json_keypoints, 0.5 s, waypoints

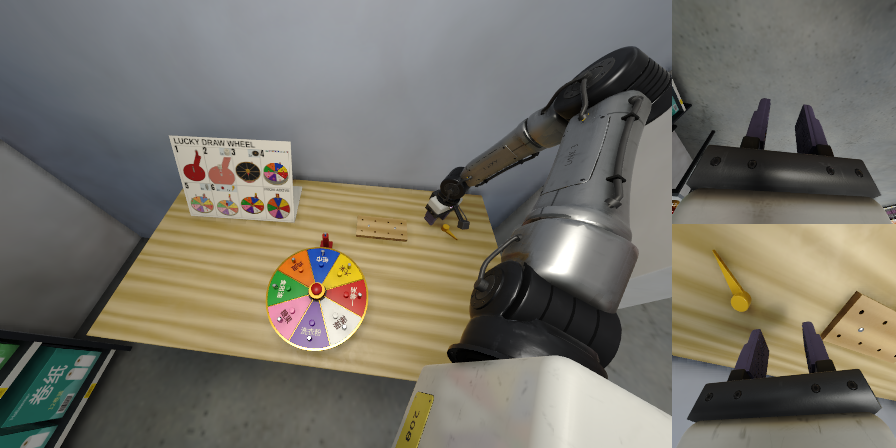R 164 -643 79, 1 1 -100, 49 87 1, 44. L 360 330 187, 0 0 -100, -86 -51 0, 34. Base. Head -56 57. Camera 199 -58 737, 31 -46 -83, -83 -56 0
{"right": {"points": [163.5, -644.1, 198.6, 148.5, -671.2, 78.3, 179.9, -615.7, 78.8]}, "left": {"points": [360.1, 329.7, 307.4, 337.1, 316.4, 187.3, 383.5, 343.7, 187.5]}, "base": [0.0, 0.0, 0.000], "head": [-0.977, 0.988]}

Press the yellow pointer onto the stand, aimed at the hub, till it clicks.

{"right": {"points": [110.5, -678.0, 179.6, 99.0, -707.0, 59.4, 122.5, -647.7, 59.7]}, "left": {"points": [360.0, 329.7, 307.3, 337.0, 316.5, 187.2, 383.4, 343.7, 187.4]}}
